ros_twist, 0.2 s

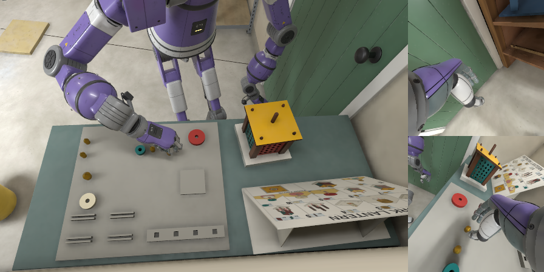R 346 -256 884, 1 0 -100, 53 85 0, 29, tips 14 25 125, 24 69 125, 6 69 125, -10 40 66. L 168 302 471, -5 -6 -100, -64 -77 8, 40, tips 15 -19 124, 21 -74 125, 4 -74 125, -12 -75 122. Base. Camera 682 -299 1572, -41 22 -89, 43 90 2

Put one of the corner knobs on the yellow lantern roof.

right_twist: {linear: {x: 0.008, y: 0.018, z: -0.081}, angular: {x: 0.00, y: 0.00, z: 0.00}}
right_gripper: {position: 0.029}
right_thumb: {thumb_x: 0.000, thumb_y: 0.000, thumb_z: 0.000}
right_index: {index_x: 0.000, index_y: 0.000, index_z: 0.000}
right_middle: {middle_x: 0.000, middle_y: 0.000, middle_z: 0.000}
right_ring: {ring_x: 0.000, ring_y: 0.000, ring_z: 0.000}
left_twist: {linear: {x: 0.000, y: 0.000, z: 0.000}, angular: {x: 0.00, y: 0.00, z: 0.00}}
left_gripper: {position: 0.040}
left_thumb: {thumb_x: 0.000, thumb_y: 0.000, thumb_z: 0.000}
left_index: {index_x: 0.000, index_y: 0.000, index_z: 0.000}
left_middle: {middle_x: 0.000, middle_y: 0.000, middle_z: 0.000}
left_ring: {ring_x: 0.000, ring_y: 0.000, ring_z: 0.000}
cmd_vel: {linear: {x: 0.000, y: 0.000}, angular: {z: 0.00}}
